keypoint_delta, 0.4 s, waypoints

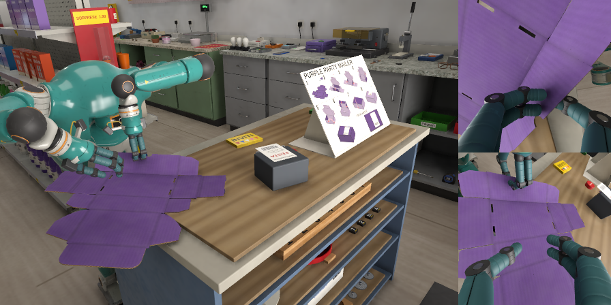R -324 388 790, 40 74 54, 92 -32 -24, 39, tips 0 -29 145, 12 27 147, -12 27 147. L -307 456 993, 7 99 -12, -43 14 89, 4, tips 0 26 132, 12 7 126, -12 3 124. Base. Camera 513, -2 41 91, 100 5 0

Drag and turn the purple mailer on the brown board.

R394514447528489506521450528t500500500i500500500m500500500 L501501490496500496483502501t500486491i500500500m500500507 B500500500
